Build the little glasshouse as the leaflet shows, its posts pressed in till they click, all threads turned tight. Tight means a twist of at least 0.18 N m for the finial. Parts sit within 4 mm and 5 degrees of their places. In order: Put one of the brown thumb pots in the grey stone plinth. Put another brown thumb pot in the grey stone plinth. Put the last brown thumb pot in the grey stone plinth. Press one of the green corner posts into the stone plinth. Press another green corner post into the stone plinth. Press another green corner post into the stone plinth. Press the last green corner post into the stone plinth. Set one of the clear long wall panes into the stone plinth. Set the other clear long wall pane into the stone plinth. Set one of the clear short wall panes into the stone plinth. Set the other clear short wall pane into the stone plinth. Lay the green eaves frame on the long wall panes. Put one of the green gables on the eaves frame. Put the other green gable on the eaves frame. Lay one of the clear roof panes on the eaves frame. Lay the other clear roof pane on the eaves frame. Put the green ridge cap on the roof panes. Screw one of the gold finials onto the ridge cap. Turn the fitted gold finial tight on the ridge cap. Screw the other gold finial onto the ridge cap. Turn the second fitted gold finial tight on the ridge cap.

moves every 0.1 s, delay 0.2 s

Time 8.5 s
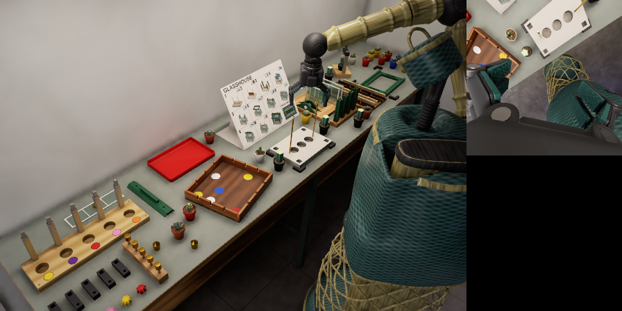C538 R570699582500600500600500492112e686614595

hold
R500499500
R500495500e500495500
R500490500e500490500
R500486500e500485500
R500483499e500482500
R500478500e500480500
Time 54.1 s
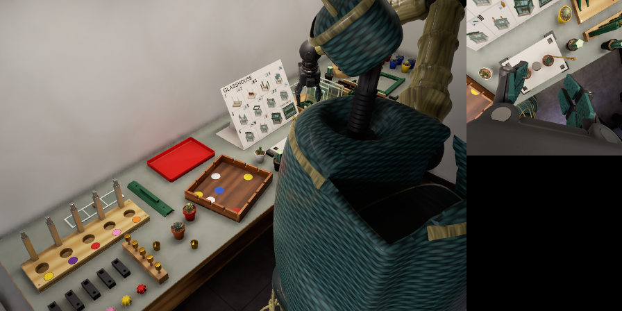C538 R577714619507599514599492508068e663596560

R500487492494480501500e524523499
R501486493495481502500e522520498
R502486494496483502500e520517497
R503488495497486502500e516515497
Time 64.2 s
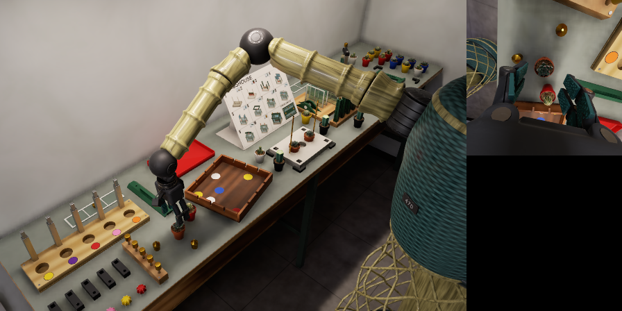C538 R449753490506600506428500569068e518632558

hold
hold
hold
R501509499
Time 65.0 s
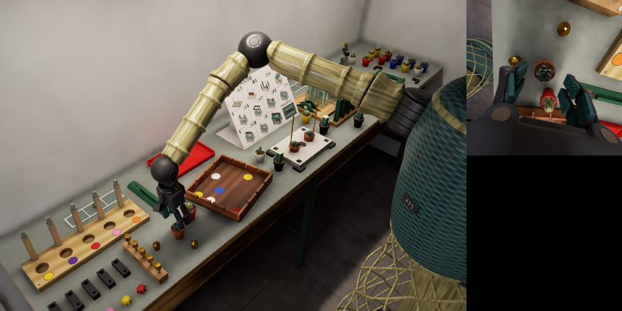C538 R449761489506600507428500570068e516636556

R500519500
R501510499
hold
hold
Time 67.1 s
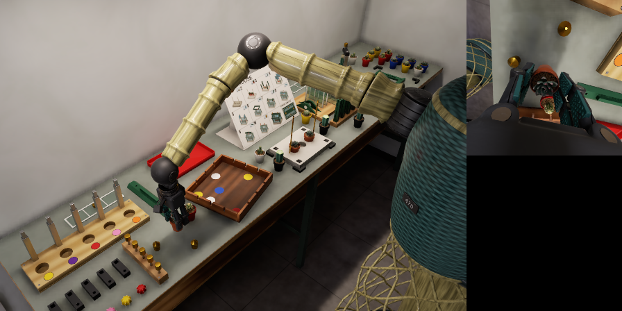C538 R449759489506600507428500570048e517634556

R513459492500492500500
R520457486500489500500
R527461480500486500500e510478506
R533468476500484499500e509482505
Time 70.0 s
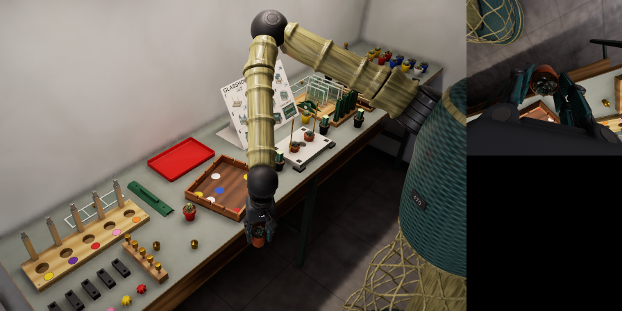C538 R520736456500600509400500491048e531614552

R502499500 B439502458
B435503455
B432503453
B432503455
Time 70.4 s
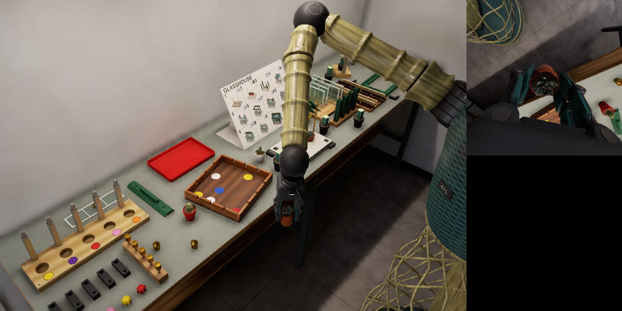C538 R546736478501600509400500503048e568614572

B433503455
B436503456
B441502460
B447502464
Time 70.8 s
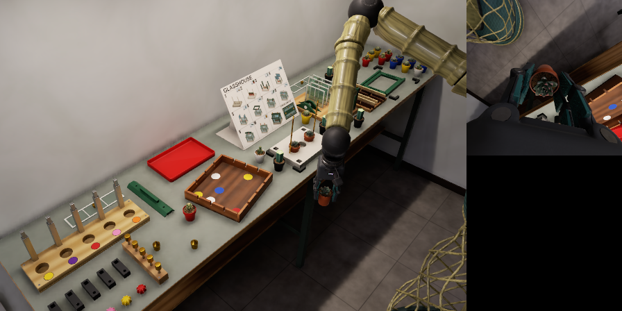C538 R586736503502600508402500519048e628614594

B453502467
B461501474
B470501481
B480501486
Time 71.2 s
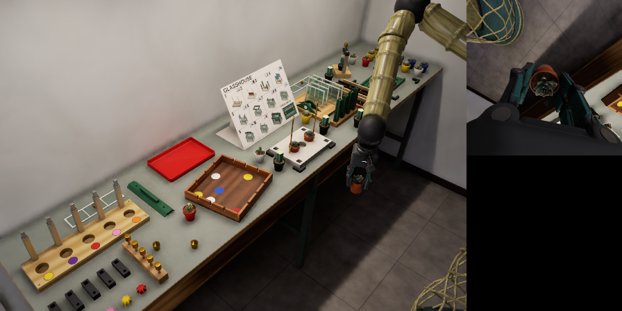C538 R614736515503600508405500530048e663614601

R497501498 B491500493
B502500495
B512500486
B523500473
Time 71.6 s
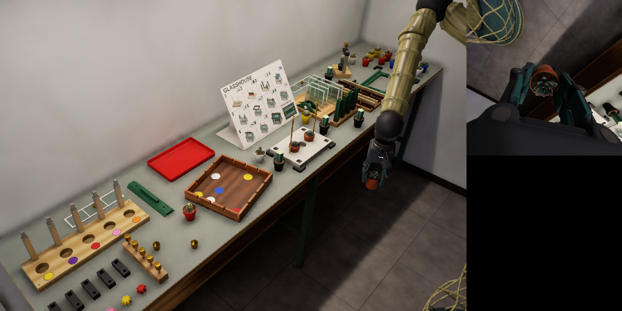C538 R624736518503600508406500533048e671614602

R500500502 B534499461
B542498450
R499501502 B550498443
B556497439
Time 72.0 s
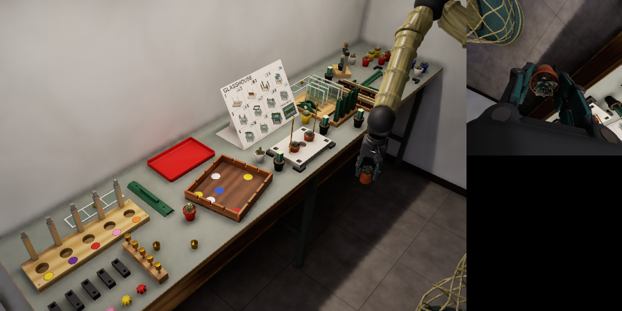C538 R619736529503600508408500539048e673614609

R500500500 B559497434
B560496433
B560496433
B558497437
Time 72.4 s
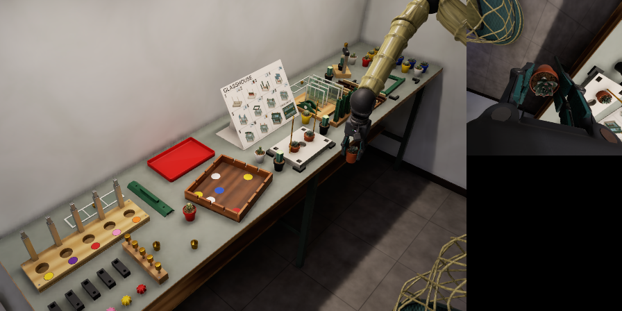C538 R613736560505600507417500556048e682614629

B554497442
B547497448
B538498458
B529499470
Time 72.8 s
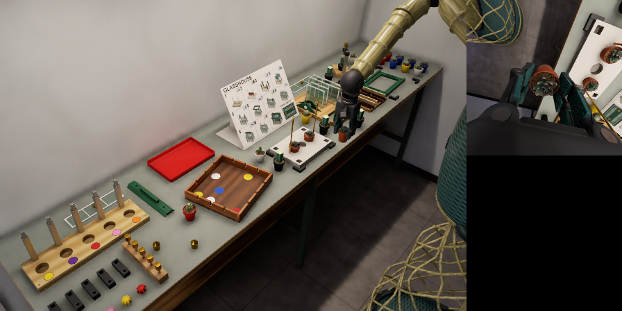C538 R614736597507600506431500572048e697614651

R500498498 B518499481
R498499497 B508499492
hold
hold
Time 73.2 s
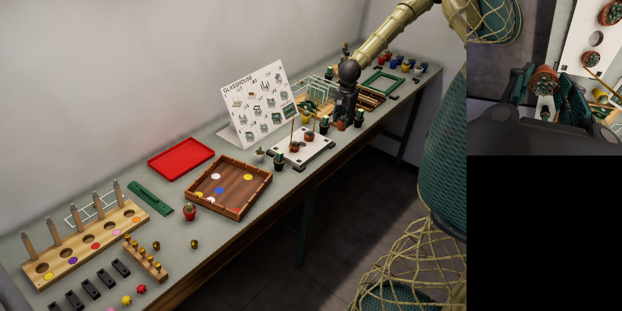C538 R616736612507600505437501578048e702614657

hold
hold
R491500502500499500500 B500500500
R482499502500498500500
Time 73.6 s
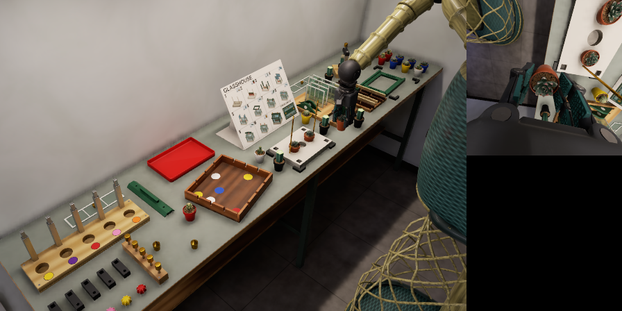C538 R616736611507600505437500578048e701614656

R472499503500496500500
R463500506500494500500e473505496
R457503508500492500500e468509495
R455506509501490500500e466510494
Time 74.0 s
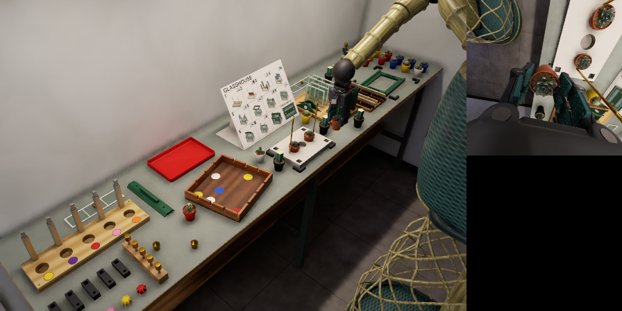C538 R607736612507600506433500575048e692615655

R455510508501490501500e465512493
R458516507500490501500e467516494
R464525506500491501500e467521494
R472532505501492501500e471523495
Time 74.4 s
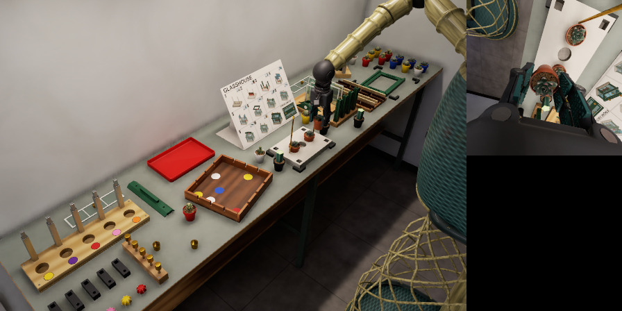C538 R587740616506600507423501564048e676620652

R483532503501494501500e480522497
R492528501e488518499
R498522500
R500516500
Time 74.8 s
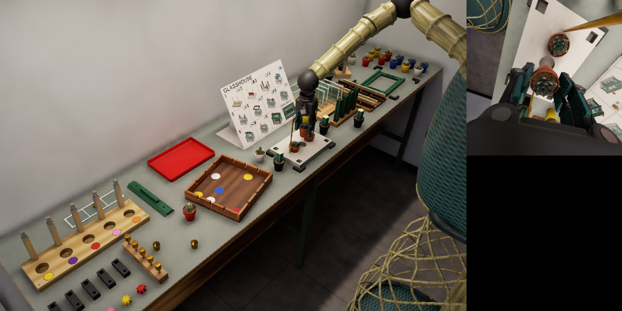C538 R577753618506600507417500556048e667630651

R501509500
hold
hold
R500499500
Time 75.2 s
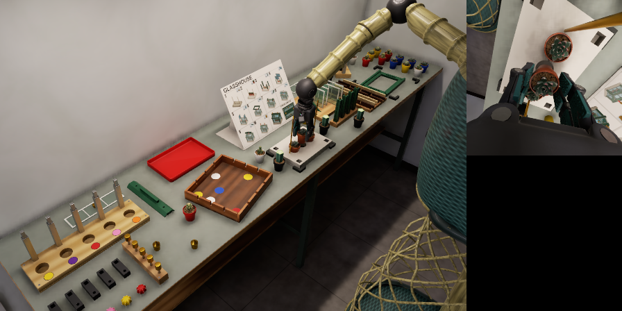C538 R576759618505600508417500556048e665632650

hold
hold
hold
hold
hold
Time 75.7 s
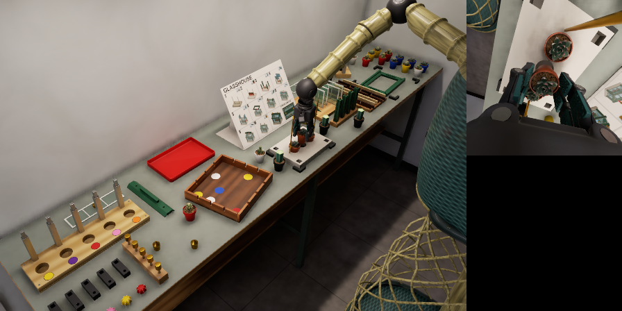C538 R576759618505600508417500556048e665632651

R501505500
R501511499
R500514499e498510501
R499513500
R500513500
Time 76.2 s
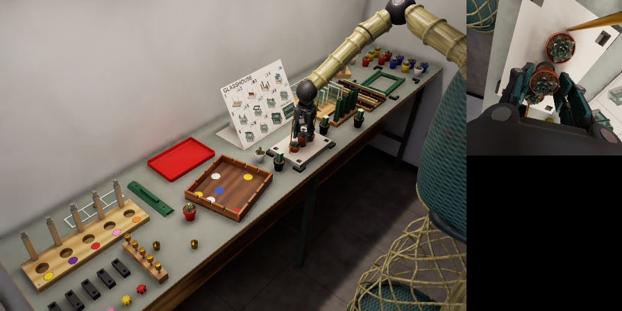C538 R577763618505600508417500556048e664635651

R500511499
R500507499
R500504500500500499512
hold
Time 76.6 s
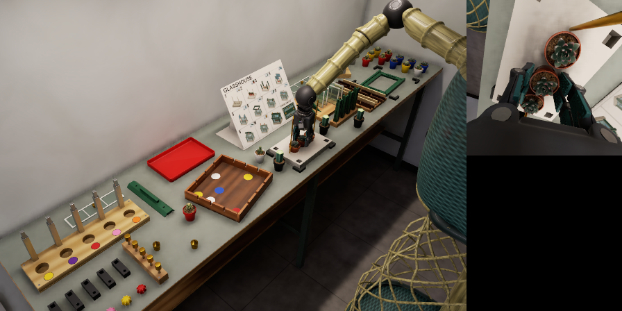C538 R577768618505600508417500556048e663637650

hold
hold
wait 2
R500491499
R500479499500500500478e508489502
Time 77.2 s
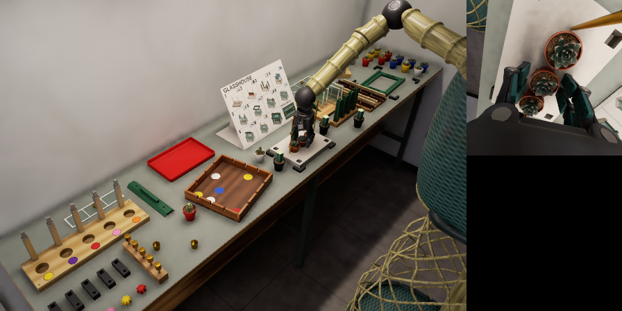C538 R577768618506600507417501556060e662638650

R500466500e513482503
R501458500e515476502
R502451502499500500500e517471501
R503450503499501500500e521471502
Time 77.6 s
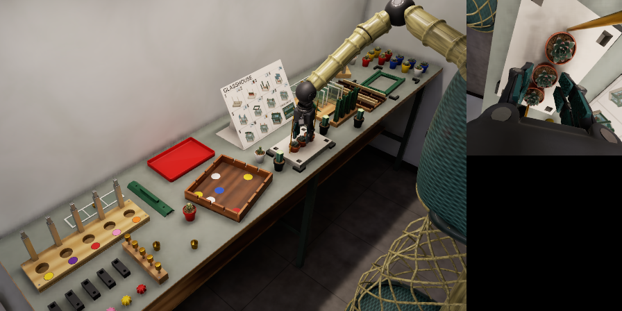C538 R577757618505600508417500556037e667630651

R506449506e523473502
R510451511499502500500e528475503
R515453515499502501500e535477505
R519456520499502501500e538481506
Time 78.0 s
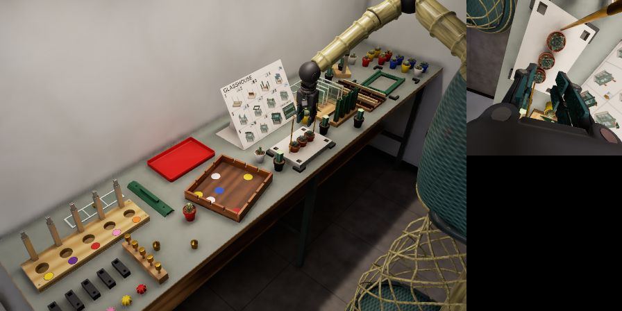C538 R579735621505600507418500557038e677618652

R523462525499503500500e540485506
R527469529498503500500e543489506
R530476532498503500500e546495507
R533481534499503500500e547499507
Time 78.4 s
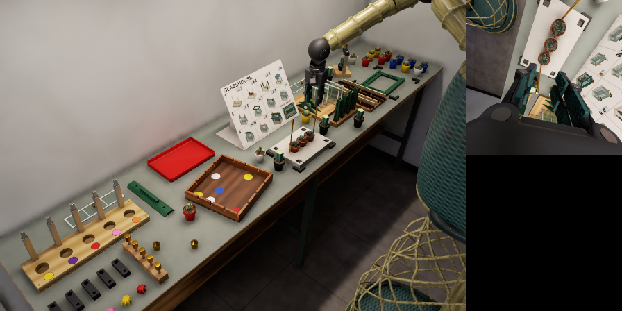C538 R588717630503600505420500560038e696611654

R534487536499503501500e546502506
R535493536499503501500e545505505
R535497537499503500500e543508504
R535502537499503500500e541513504
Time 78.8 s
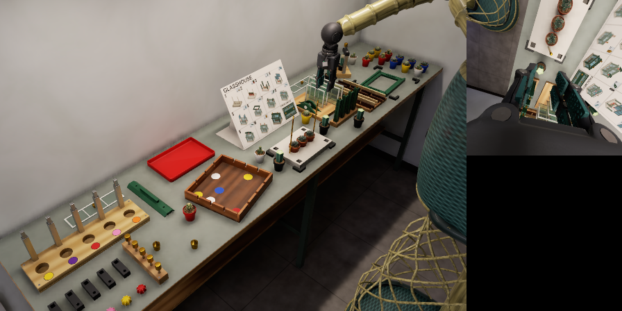C538 R603710646502600502423500564038e717612657

R534509535500503501500e538515503
R533518533500503501500e533515502
R527529528e523518503
R519537521500502500500e513519504
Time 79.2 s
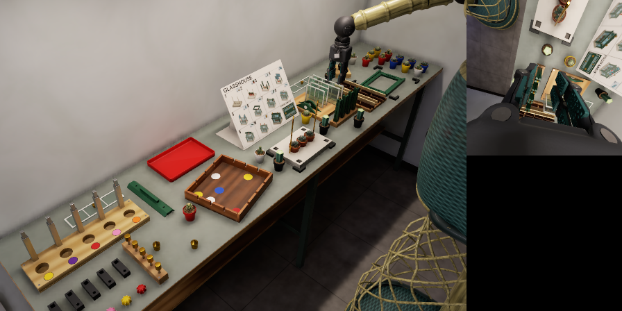C538 R618712662500600501426500567038e734618658

R511539512e503516504
R505534506500501500500e498514504
R502526501
R500519499
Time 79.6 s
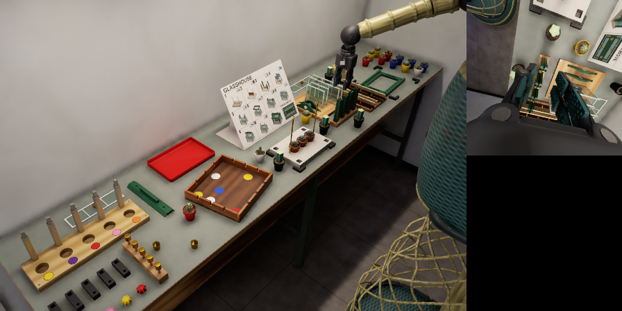C538 R626728670500600500428500569038e737626660

R500510499
hold
hold
hold
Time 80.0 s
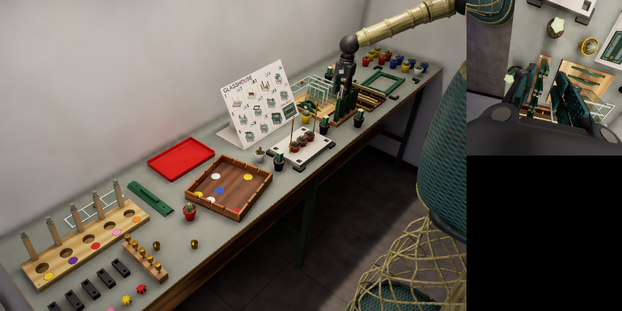C538 R626735670500600500428500569038e735627661

hold
R499499499
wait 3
R500509498
R500521498
R500535499e491515504
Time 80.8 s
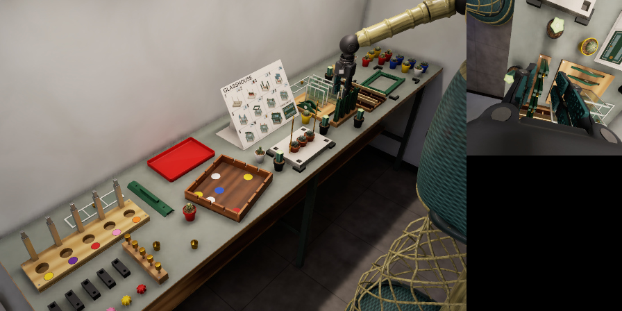C538 R626735670500600500428500569038e735627661

R500543499e489519505
R500544499e487519505
R500538499e488516504
R500529499
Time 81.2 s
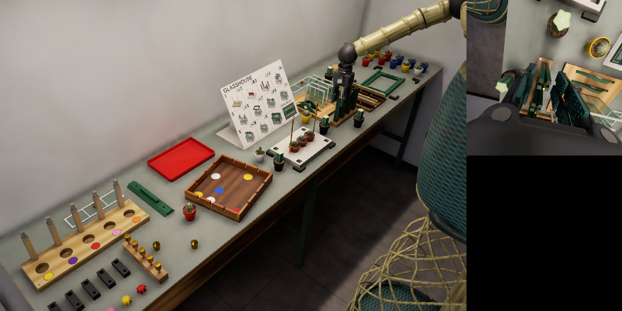C538 R626749670500600500428500569038e731633662

R500520499
R500510499
hold
hold
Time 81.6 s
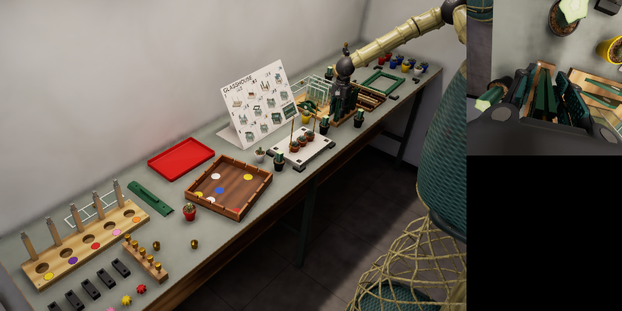C538 R626763669500600500428501569038e726639664

R500499500501501500462
hold
R499499499500500500500
hold
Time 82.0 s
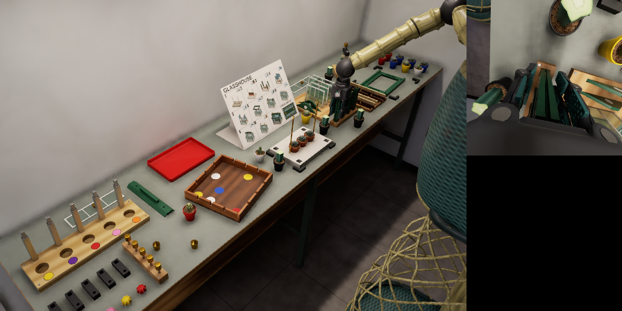C538 R626763670500600501428500570033e726638664

R500498500
R500489500
R500479499
R500476498e510492498
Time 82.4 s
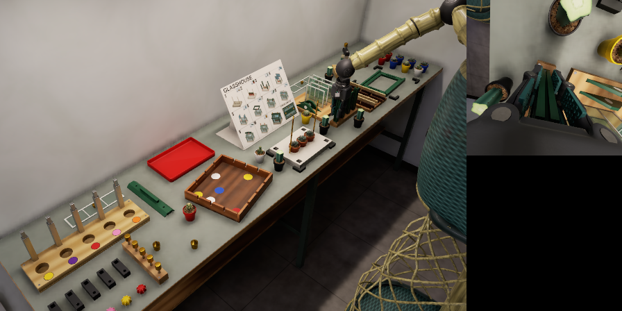C538 R626763670500600500428500570019e726638664

R500478499
R500487500
hold
hold
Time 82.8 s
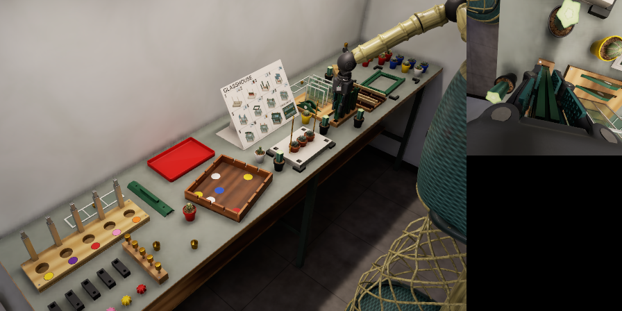C538 R627754669500600501428500570019e730635663

hold
hold
hold
R499490499
R498478498
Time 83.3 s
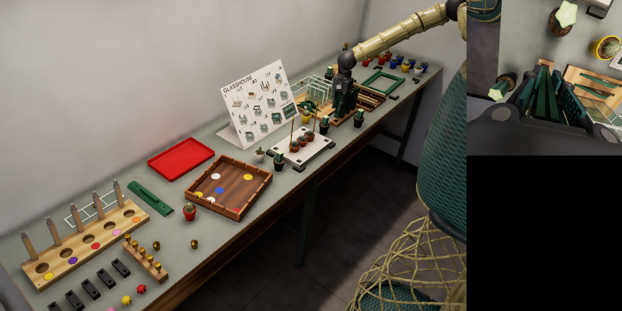C538 R627753669500600500428500570019e730634663

R495466496e507488497
R491458493e505484496
R485455488e498481496
R478455484e490480496
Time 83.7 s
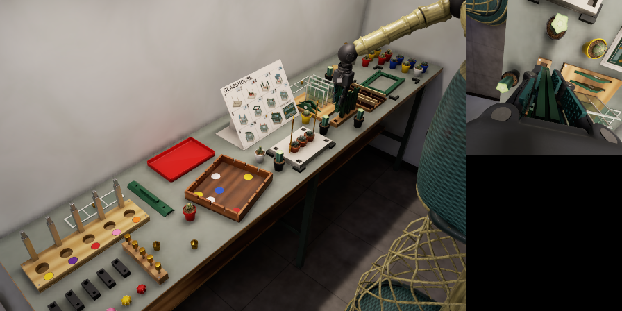C538 R625740668500600501428499570019e732629662

R472461479e481482497
R467468475
R464474472
R461480471
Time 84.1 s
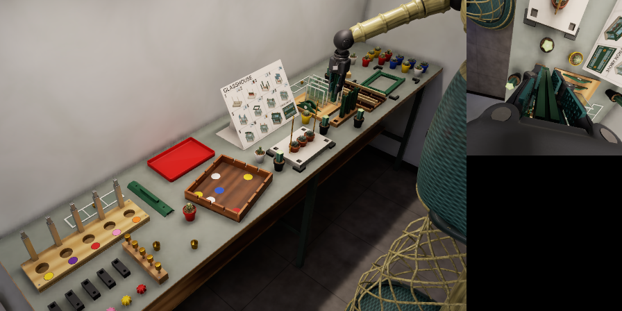C538 R615725661500600501428500570019e728623660

R459485470e461489495
R459489469e460494495
R459493469e458494493
R459496468e456494491
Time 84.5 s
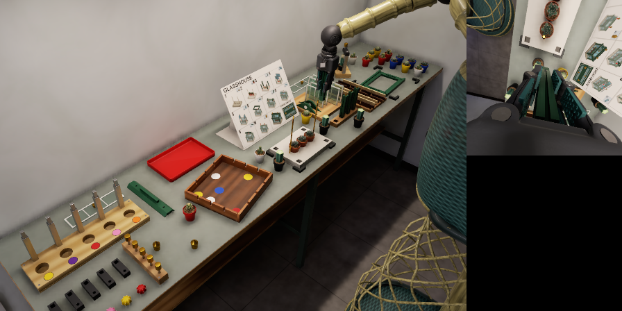C538 R596716647501600501428500570019e707615658

R458498468e456497490
R458500469e456499489
R458504468e455502488
R459508469e456504487
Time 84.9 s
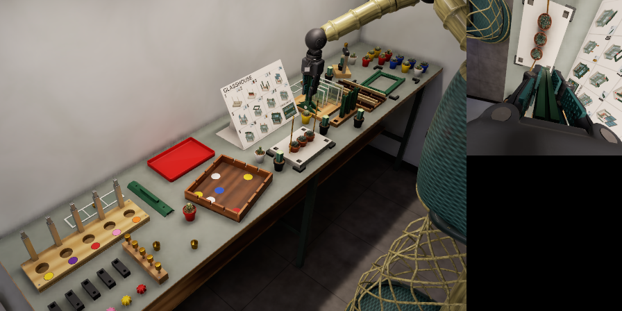C538 R577715633501600501428500570019e687613653

R460512470e456508486
R461517471
R464524473
R469532476e462519486
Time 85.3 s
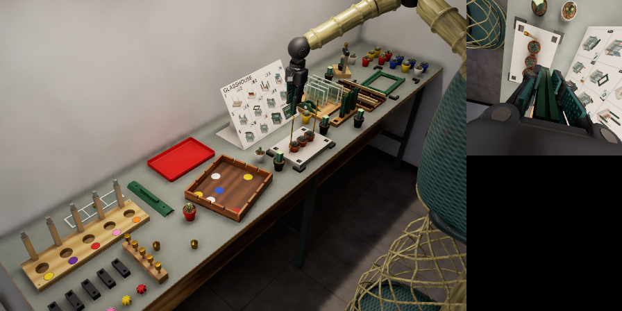C538 R561720621501600500428500570019e671615649

R476539481e468525490
R482543487e474526492
R490541493e481525495
R496536496e489521498
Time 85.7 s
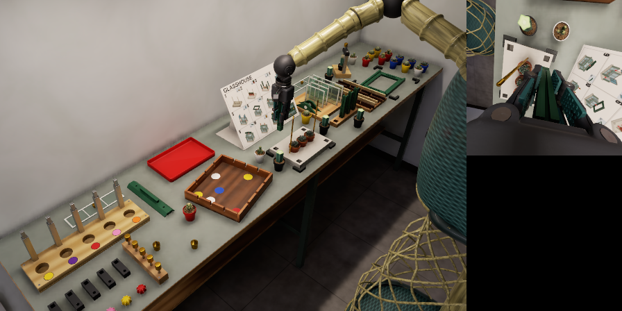C538 R548737611501600500428500570019e651626641

R499527499e493515499
R501520500e496512500
R501510501
hold
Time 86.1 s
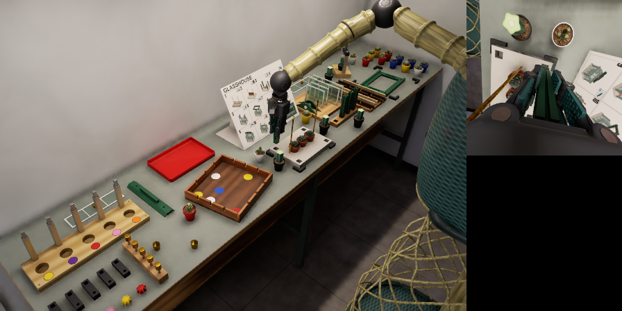C538 R546750610500600500428500570019e647634640

hold
hold
hold
hold
R500500500
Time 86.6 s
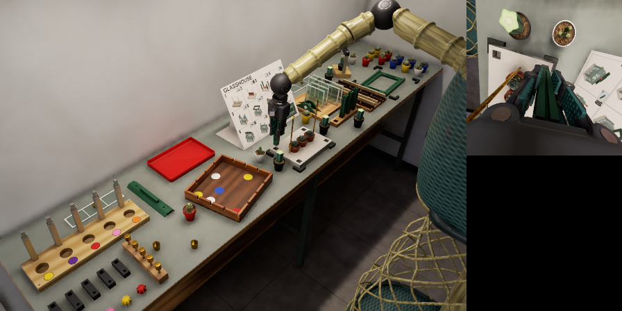C538 R546751610500600500428500570019e647634641

hold
R501500500
hold
R500499500
hold
R500503500
R500511501
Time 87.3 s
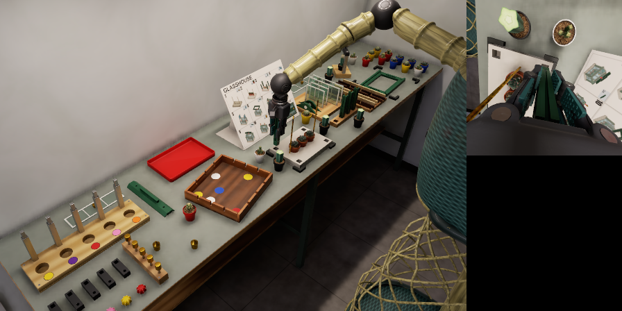C538 R547751610500600500428500570019e647634641

R500516501
R499517500
R500516500
R501516499e496510499
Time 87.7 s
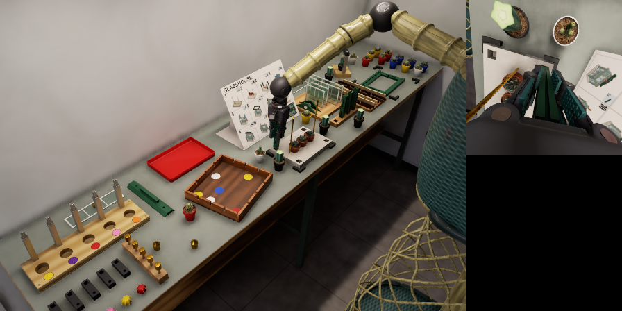C538 R546757611500600500428500570019e645638640

R500511499e498509500
R500504500e499504500
R500500500e499502500
hold
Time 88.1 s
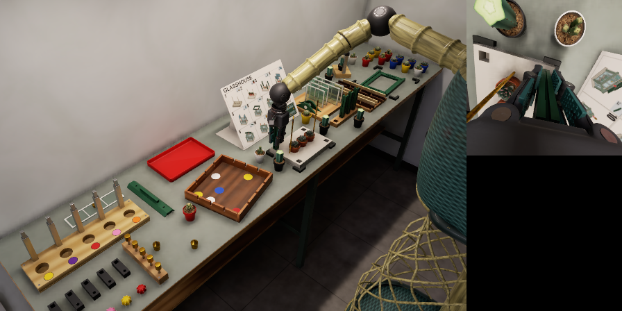C538 R547762611500600500428500570019e644641640

hold
R500506500
R500511500
R500515500
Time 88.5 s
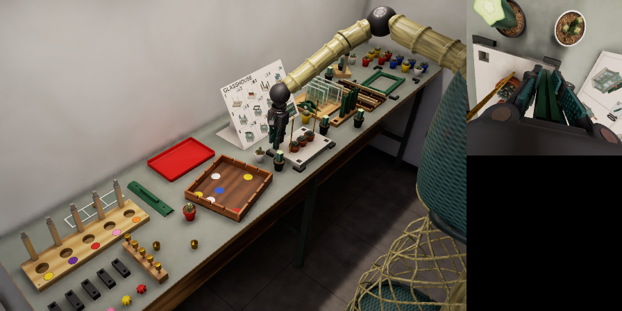C538 R546762611500600500428500570019e644641640

R500518500
R500519500
hold
hold
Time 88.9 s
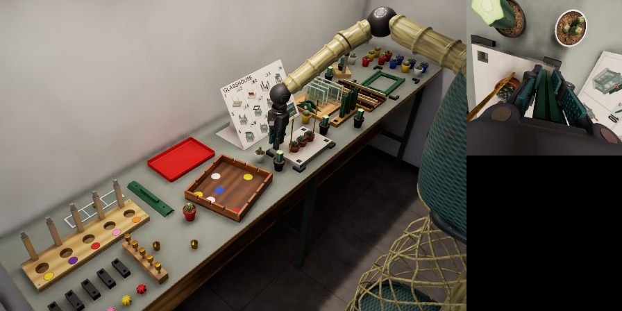C538 R547763610500600501428500570019e644642640

R500513500
R500506500e500505501
R500501500
R500496500
R500495500
hold
